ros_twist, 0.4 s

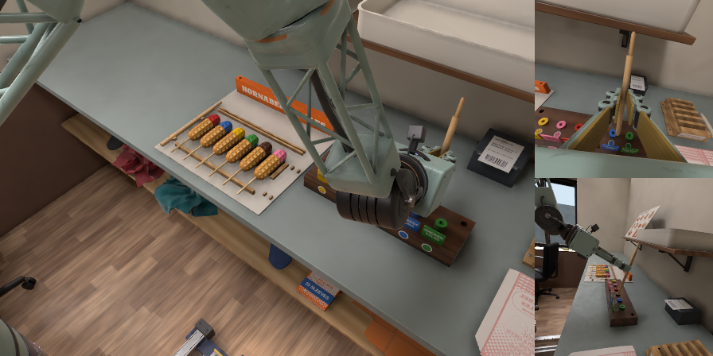R 906 -430 1013, 88 0 -48, 3 -100 5, 12. Camera 252 -577 1622, 48 47 -74, 65 -76 -7

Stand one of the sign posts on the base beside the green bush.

twist: {linear: {x: 0.031, y: -0.176, z: -0.049}, angular: {x: 0.14, y: -0.52, z: 0.15}}
gripper: {position: 0.000}
